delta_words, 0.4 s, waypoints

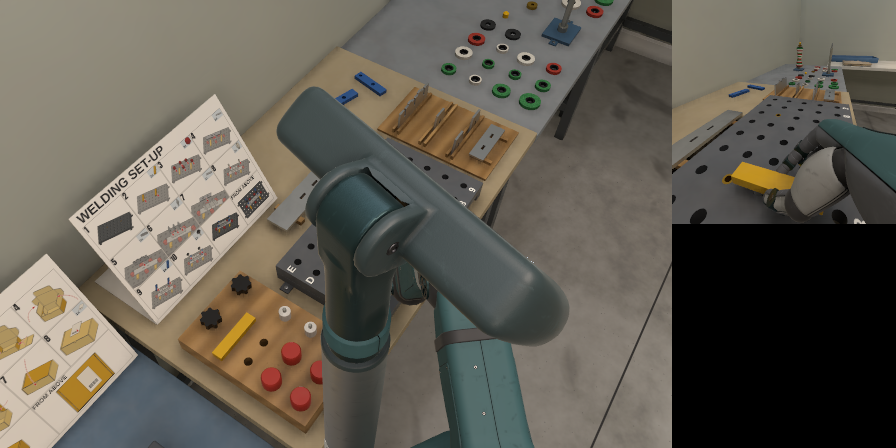R 81 1149 785, -54 76 36, 56 0 83, 9, tips 15 30 124, 15 64 125, 6 45 63. Base. Camera 2050, 0 80 60, 100 0 0

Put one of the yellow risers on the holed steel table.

R right 1 down 10 tipaway 0 close 9t501515495i502486495m500500500 B500500500
